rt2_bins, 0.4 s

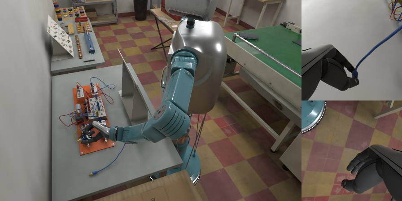R -22 -415 569, -68 -22 -70, 73 -11 -67, 25, tips 15 27 124, 21 67 125, 4 67 126. L 428 483 1070, 75 49 -44, -66 61 -45, 2, tips 10 -34 124, 16 -56 125, 7 -45 63. Base. Camera 40 970 1795, 13 -73 -67, -98 -19 2

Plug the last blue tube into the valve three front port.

0 128 128 128 128 128 128 188 128 128 128 128 128 128 128 128 128 122 135 203 103 84 124 255 128 128 128 128 128 128 128 128 128 128 128 128
